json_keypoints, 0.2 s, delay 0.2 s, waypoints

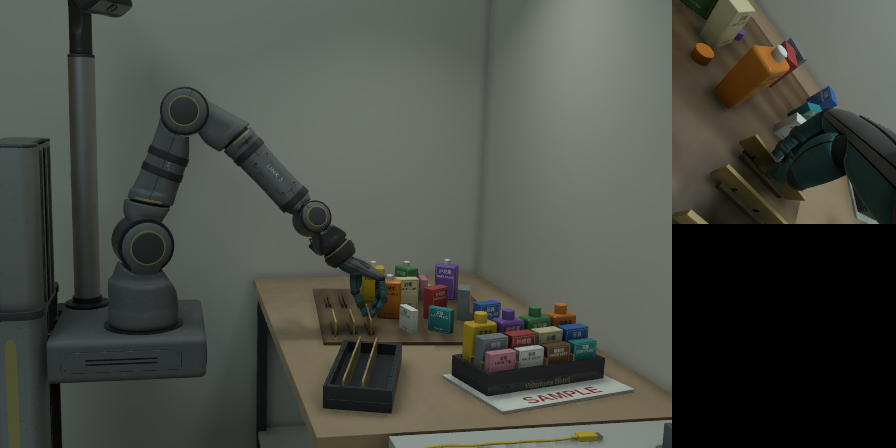R 494 -45 45, 4 -9 -99, 99 -11 5, 0, tips 13 33 104, 18 46 105, 3 45 105. Base. Camera 120 -1564 470, 19 97 -16, 98 -19 2
{"arm": {"points": [489.1, -34.1, 164.6, 484.0, -44.2, 44.7, 504.3, -46.4, 45.8], "thumb": [12.6, 32.5, 104.1], "index": [17.7, 45.9, 104.9], "middle": [3.3, 45.3, 105.4]}, "base": [0.0, 0.0, 0.000]}

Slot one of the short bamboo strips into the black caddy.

{"arm": {"points": [490.9, -34.3, 182.5, 484.9, -44.0, 62.6, 504.8, -46.3, 63.5], "thumb": [12.7, 35.9, 103.1], "index": [17.7, 43.8, 105.3], "middle": [3.4, 43.6, 104.7]}, "base": [0.3, 0.8, -0.001]}
